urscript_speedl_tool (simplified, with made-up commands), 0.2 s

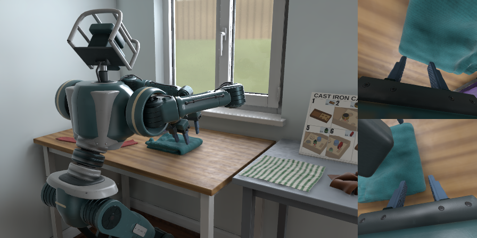R 11 461 1438, 27 89 38, 81 0 -58, 49. L 63 453 1575, 16 96 21, -88 5 46, 49. Base. Camera 1291, 0 24 97, 100 1 0

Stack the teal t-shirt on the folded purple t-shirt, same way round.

right: speedl(in_tool([-0.003, 0.000, 0.005, 0.00, 0.02, 0.00]), a=5)
right: rq_move(141)
left: speedl(in_tool([0.023, -0.081, 0.022, -0.01, 0.00, 0.32]), a=5)
left: rq_move(142)
set_base([0.000, 0.000, 0.00])
